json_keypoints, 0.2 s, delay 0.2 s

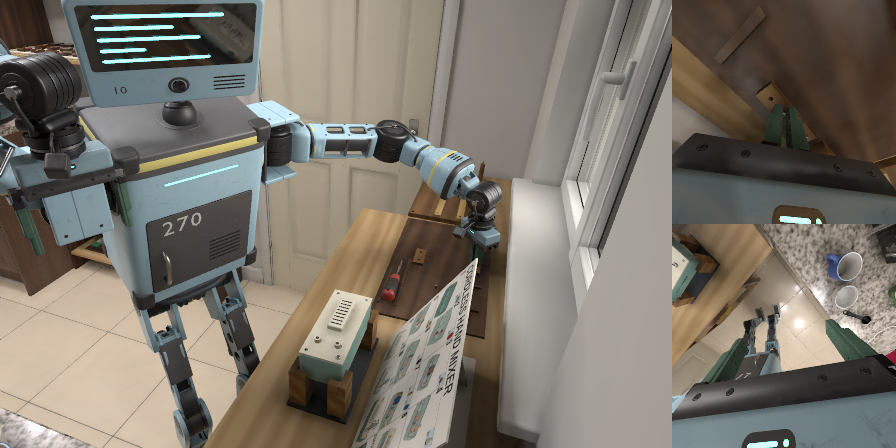R 328 -281 417, 0 0 -100, 0 -100 0, 110. L 467 626 34, 2 9 -100, -94 35 1, 7. Base. Camera 990 -383 760, -64 58 -50, 66 75 2
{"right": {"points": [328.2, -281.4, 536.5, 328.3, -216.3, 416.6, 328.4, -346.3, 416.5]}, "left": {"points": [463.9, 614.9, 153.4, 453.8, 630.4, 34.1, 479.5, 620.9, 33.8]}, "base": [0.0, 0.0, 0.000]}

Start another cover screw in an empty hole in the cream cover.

{"right": {"points": [328.4, -281.2, 536.6, 328.5, -216.1, 416.7, 328.6, -346.1, 416.6]}, "left": {"points": [464.0, 608.6, 172.0, 456.6, 622.8, 52.7, 475.8, 616.1, 52.4]}, "base": [0.0, -0.1, 0.000]}
